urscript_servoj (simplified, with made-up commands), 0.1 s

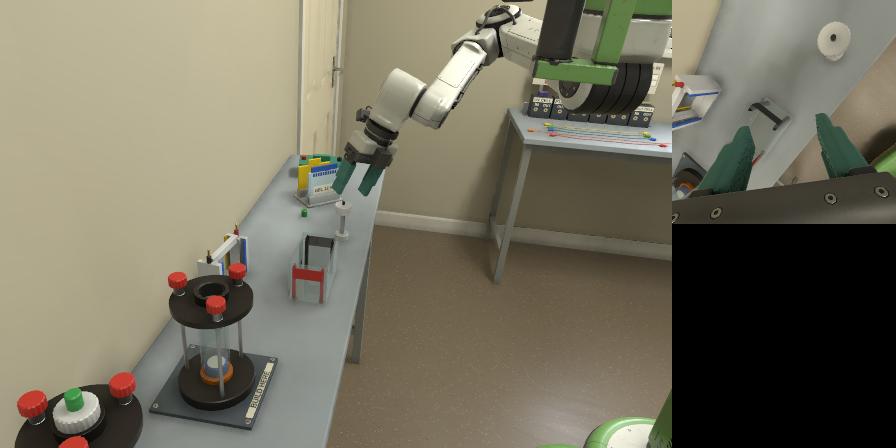R joints 70 96 -115 143 52 -63 -55, 746 -49 189, 36 5 -93, -62 -74 -28, 64. Torso joints 549. Base. Camera 546 929 619, 20 -86 -46, -97 -25 5
servoj([1.2238, 1.6819, -2.0003, 2.4969, 0.9029, -1.1064, -0.9589])
rq_move(80)
set_torso([0.549])
set_base([0.000, 0.000, 0.0000])

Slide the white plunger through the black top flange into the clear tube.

servoj([1.3208, 1.7515, -2.1081, 2.4465, 0.8147, -0.9008, -1.4046])
set_base([0.000, 0.000, 0.0001])
